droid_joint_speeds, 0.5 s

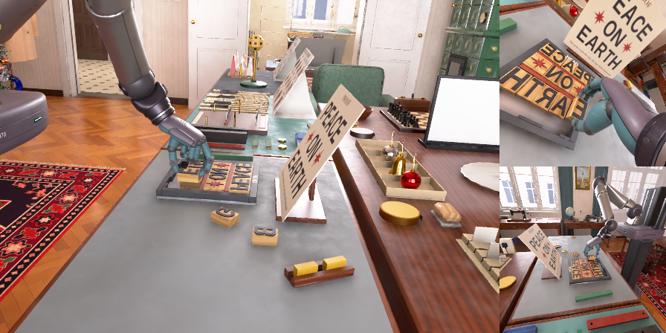R joints 14 60 54 122 57 -59 -57, 454 190 66, 0 -1 -100, 100 -1 0, 46, tips 15 15 124, 24 77 125, 6 77 125, -10 42 56, -22 42 51. Torso joints 728. Base. Camera 624 -710 434, -3 93 -36, 100 5 5

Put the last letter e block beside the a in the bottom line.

[-0.13, 0.07, -0.09, -0.06, -0.01, -0.10, 0.00, 0.67, 0.000, 0.000, 0.000, 0.000, 0.000, 0.000, 0.000, 0.000, 0.000, 0.000, 0.000, 0.000, 0.000, 0.000, 0.000, 0.000, 0.000, 0.000, 0.000]
